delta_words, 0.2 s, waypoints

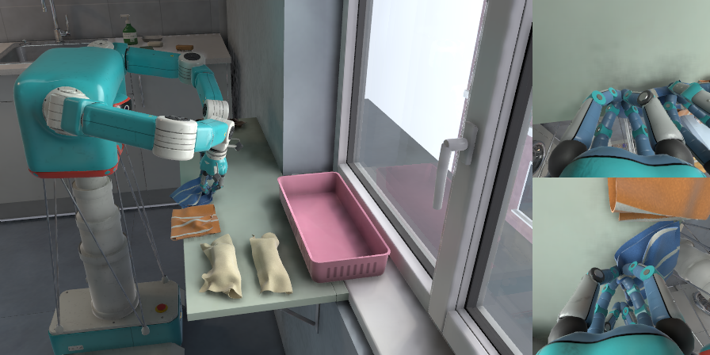R -180 735 1314, -20 97 10, -79 -22 57, 3, tips 0 -8 124, 12 0 124, 0 9 122, -11 0 123. L -194 732 1400, -15 97 -17, 82 2 -57, 0, tips 0 6 123, 5 0 121, 0 -5 125, -6 0 124. Base. Camera 768, 0 47 88, 100 1 0

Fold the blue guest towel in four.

R right 7 down 5 away 1 tipaway 0 close 3t500524483i468500475m500470477r532500475 L right 8 down 5 away 1 tipaway 0t500497498i500500499m500506495r505500496 B500500500
